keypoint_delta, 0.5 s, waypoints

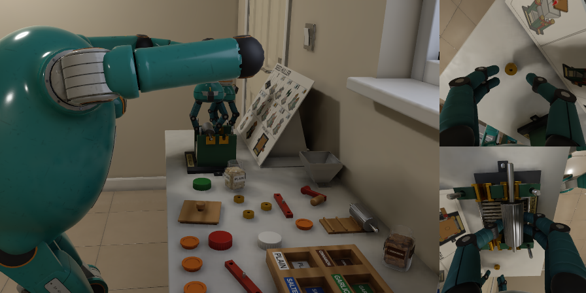R -27 355 1231, 0 100 0, -99 0 -14, 27, tips 0 -22 145, 12 22 146, -12 22 146. L 22 413 1517, 0 100 0, 79 0 -62, 45, tips 0 32 145, 12 -31 147, -12 -30 147. Base. Camera 1284, 1 32 95, 100 -2 0

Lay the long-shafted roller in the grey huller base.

R500506500486500499515500503t500529486i500474489m500474490 L500500500t500500500i500500500m500500500
